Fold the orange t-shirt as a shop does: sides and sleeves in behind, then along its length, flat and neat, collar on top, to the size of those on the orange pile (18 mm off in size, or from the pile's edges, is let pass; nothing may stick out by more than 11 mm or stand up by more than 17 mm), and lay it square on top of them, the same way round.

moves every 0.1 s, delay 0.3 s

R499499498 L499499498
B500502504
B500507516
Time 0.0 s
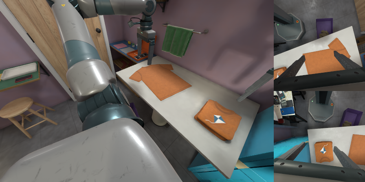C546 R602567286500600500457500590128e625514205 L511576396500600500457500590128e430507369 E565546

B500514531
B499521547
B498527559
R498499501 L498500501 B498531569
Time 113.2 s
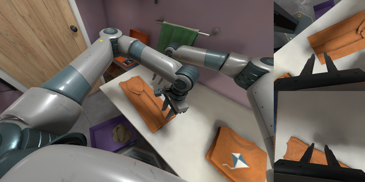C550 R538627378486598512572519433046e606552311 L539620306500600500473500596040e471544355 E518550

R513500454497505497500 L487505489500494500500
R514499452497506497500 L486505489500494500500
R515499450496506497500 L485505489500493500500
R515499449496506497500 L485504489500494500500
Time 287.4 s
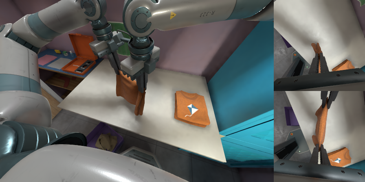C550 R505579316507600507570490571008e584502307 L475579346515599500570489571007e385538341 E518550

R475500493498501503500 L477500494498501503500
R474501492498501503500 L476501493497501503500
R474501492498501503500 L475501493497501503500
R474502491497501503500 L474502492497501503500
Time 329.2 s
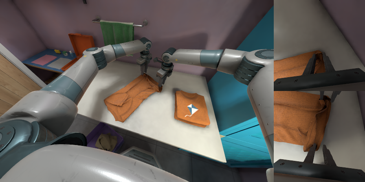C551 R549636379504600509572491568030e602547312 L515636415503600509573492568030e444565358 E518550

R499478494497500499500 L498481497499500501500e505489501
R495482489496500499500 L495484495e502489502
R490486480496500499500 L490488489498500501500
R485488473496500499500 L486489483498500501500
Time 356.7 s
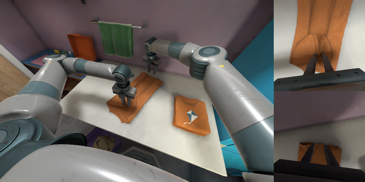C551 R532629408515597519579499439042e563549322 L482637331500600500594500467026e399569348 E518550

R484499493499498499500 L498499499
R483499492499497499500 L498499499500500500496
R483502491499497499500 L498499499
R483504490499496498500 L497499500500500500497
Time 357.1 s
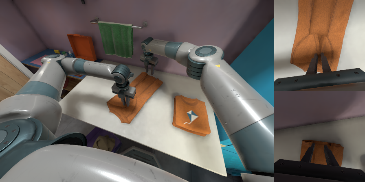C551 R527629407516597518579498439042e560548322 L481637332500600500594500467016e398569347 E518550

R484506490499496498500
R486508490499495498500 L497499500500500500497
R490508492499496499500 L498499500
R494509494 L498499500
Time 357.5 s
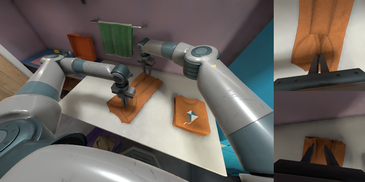C551 R522629405517597518581496442042e557549322 L480637332500600500594500467007e397569347 E518550

R497510496499498500500 L499499500
R498511497
R499512498
R499511498500499500500
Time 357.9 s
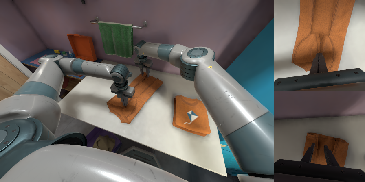C551 R518632403518597517584494446042e554550322 L479636332500600500594500467002e396569346 E518550

R500510499
R501508499
R501506498
hold
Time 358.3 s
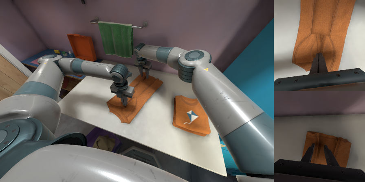C551 R517636402518597517584494447042e553553322 L479636332500600500594500467002e396569346 E518550

hold
hold
hold
hold
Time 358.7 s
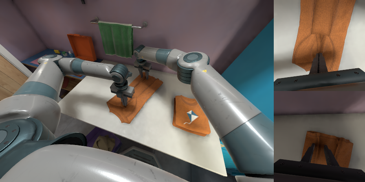C551 R517639402518597517585494447042e553554322 L479636332500600500594500467002e396569346 E518550

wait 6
R500499499500500500496
R499499500500500500492
R498499500
R498499500500500500495
R498498500
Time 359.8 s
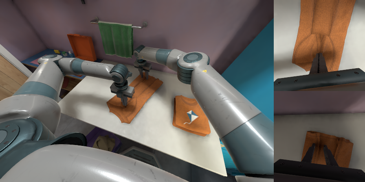C551 R517639402518597517585494447034e553554322 L479636332500600500594500467002e396569346 E518550

R498498500501500500495
R498499500
R498499500500500500496
R498499500500500500500
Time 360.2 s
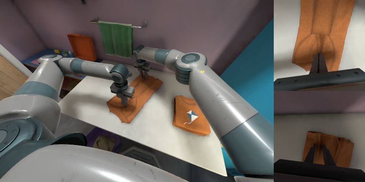C551 R516639403518597517585494447024e551555322 L479636332500600500594500467002e396569346 E518550

R498499500500500500496
R498499500
R498499500500500500495
hold
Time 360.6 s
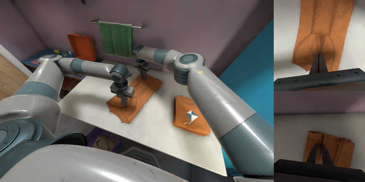C551 R515639404518597517585494447016e549555322 L479636332500600500594500467002e396569346 E518550

R498499500500500500497
hold
R498499500501500500497
R498499500
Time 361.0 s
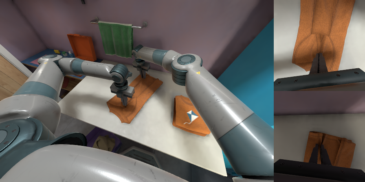C551 R514639404518597517585493447006e548556322 L479636332500600500594500467002e396569346 E518550

R498499500500500500505
hold
hold
hold
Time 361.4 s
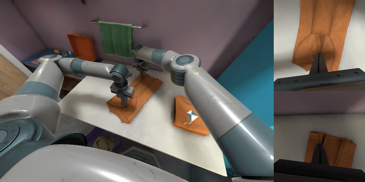C551 R514639405518597517585494447003e546556322 L479636332500600500594500467002e396569346 E518550

R501498498501500500495
hold
hold
R501499498
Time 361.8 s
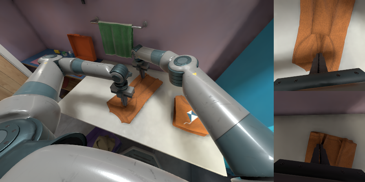C551 R513639405518597517585493447004e544557321 L479636332500600500594500467002e396569346 E518550

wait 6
R501497498500500501500 L500497499
R501495498 L500495499
R501492498501500502500 L501492498
R502490497501500502500 L502490498
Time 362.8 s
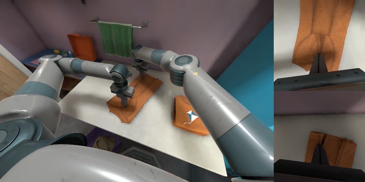C551 R513639405518597517585494447002e545557322 L479636332500600500594500467002e396569346 E518550

R503489497501501502500 L503488497501500501500
R504488496501501503500 L504488497
R505489495502501503500 L504488497
R505490495502501503500 L505489496501501501500
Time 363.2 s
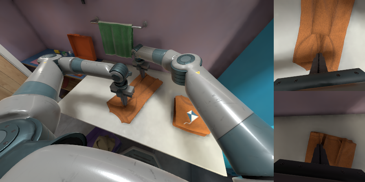C551 R513637405517597518585495447002e548555322 L479635332500600500594500467002e396568346 E518550

R506491494502501503500 L506489495
R507491494502501503500 L508490494501502501500
R508493493 L508491494501502502500
R508494492501501503500 L509493494501502502500
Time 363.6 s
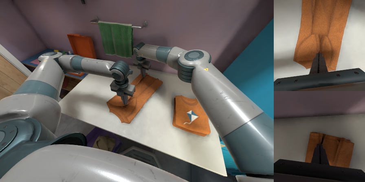C551 R515634404514597519584498446002e554552322 L480631332500600501594501467002e398566348 E518550

R507495492501501502500 L508494494501502502500
R506496494501501502500 L507495494
R504497495
hold
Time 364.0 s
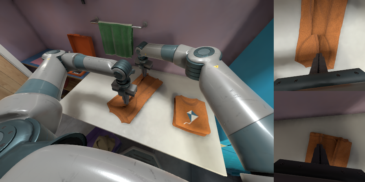C551 R517632402512597521584501445002e560549322 L482629330498600502594502465002e402564350 E518550

R501498498
L501499499
hold
hold
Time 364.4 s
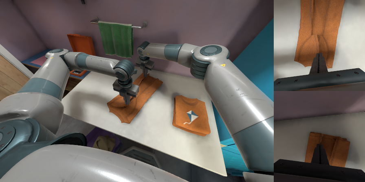C551 R518632401511597522583503445002e564548322 L484628329497600502593504464002e405564351 E518550

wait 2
R502499497 L502499498
R503499496501501501500 L504499497501499501500
R505499495 L506499496
R507499494501501502500 L507499496501498501500
R508499493501501502500 L508500495501498501500
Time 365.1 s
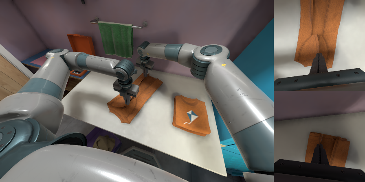C551 R518631401511597521583503445002e564547322 L484628329497600502593503464002e405564351 E518550

R508499492501501502500 L508500495501497501500
R508500492501502502500 L508501495502497501500
R508500492501502502500 L508501495502496502500
R508500492501502502500 L508501495
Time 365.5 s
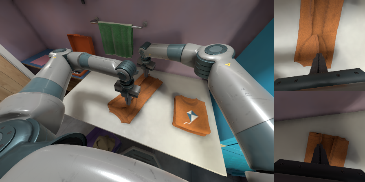C551 R520632400509597522583505444002e568547322 L486628328496600503594505466002e409564352 E518550

R508500492501502502500 L509502495501496501500
R508501491500503502500 L508503496501496501500
R507502492500503502500 L507505496501496501500
R507504493500503502500 L506506497501497501500
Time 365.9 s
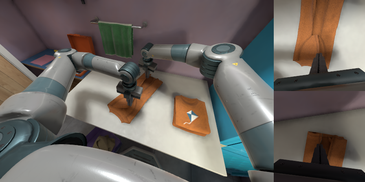C551 R522632398508597523581507442002e573546321 L488628327495600504595507469002e414565354 E518550

R506505493500502502500 L505507497501497500500
R505506494500502502500 L505507497501497500500
R505506494500502502500 L504507497
R504505495500502502500 L503506498501498500500
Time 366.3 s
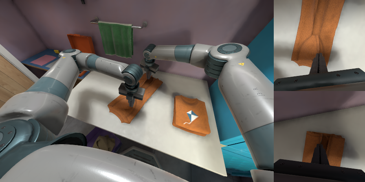C551 R524633396507597523579509440002e577546320 L490630326493600505596508473002e417566355 E518550

R504505496 L502506499500498500500
hold
R501501498
hold
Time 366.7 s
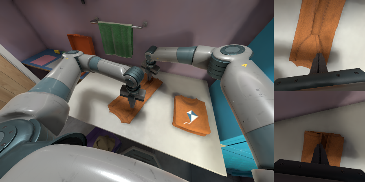C551 R525635394505597523578510438002e580547320 L492632326493600506597508476002e419568355 E518550

hold
hold
hold
hold
hold
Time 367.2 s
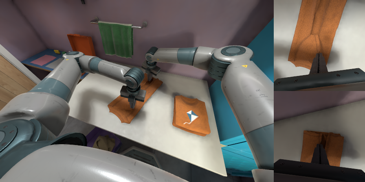C551 R526636394505597523578511438002e581547320 L492633326493600505597508477002e419569355 E518550

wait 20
R501499498500501501500e499498500 L502499498
R502499497500502501500e500499500 L504499497501499501500
R503498495500503501500 L505499497501498500500
R503498494500504501500 L506500496501497500500
R504499494501504501500 L506500497501497500500
R503499495501504501500 L506501496500497500500
R503500495500504501500 L506502497
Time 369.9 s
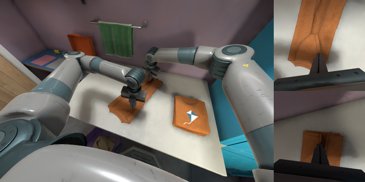C551 R526636393505597523576511436002e581546320 L493634325493600506597508478002e420569355 E518550

R503501495500504501500 L506503497500498500500
R502501496500503501500 L505503498
R502502497500503501500 L503503499
L502502499500499500500
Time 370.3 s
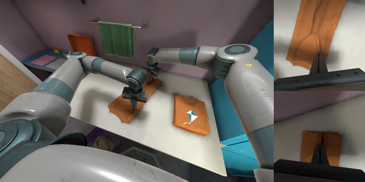C551 R527636392505597523573512433002e583546319 L494634325493600506598508481002e422570355 E518550

hold
R501499498
hold
hold
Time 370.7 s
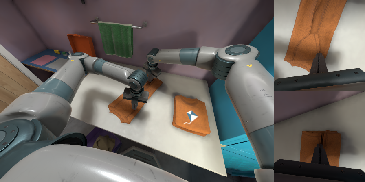C551 R527637391504597523571513431002e583546319 L495635325493600506598508482002e423571356 E518550

hold
R501499499501500500510 L503498498499500498511
R501498498501500499514 L505498498498500497522
R502497498 L508497498497500495500
R502495498 L510497497497500495500
R502492498500499500500 L510496497497500496500
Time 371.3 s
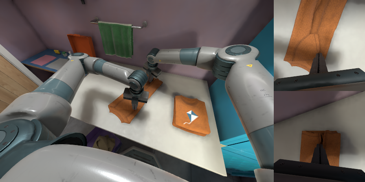C551 R528637391504597523571513431010e584546319 L495635325493600505598508483011e423571355 E518550

R502490498500499500503 L509494497497500497500
R502488498500497500500 L506490499498499498500
R502488498500494499500 L503485501499497499503
R503488498499491498500 L500481503500495499500
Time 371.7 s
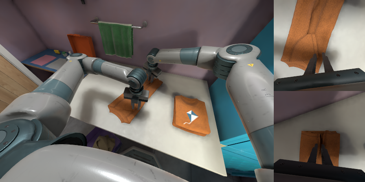C551 R528636391505597523571513431016e584545319 L498635324498600502598502482024e422571355 E518550

R504488498499489498504 L499478505500493500500
R505487498499488498500 L498478507500491500500
R506487498499487498500 L497479510500490500503
R506487497499485497500 L494481514500488500500
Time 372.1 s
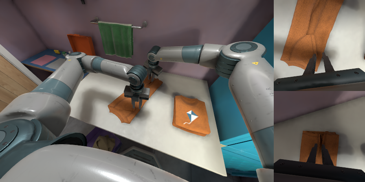C551 R528633390505597523575512435019e585543319 L499631324500600500599500485027e421569355 E518550

R507488497498484497505 L491481518500486499500
R508489497498483497500 L488482523499484498500
R509491497497483497500 L486483527498483498504
R511491496497482497500 L485484532497481498500
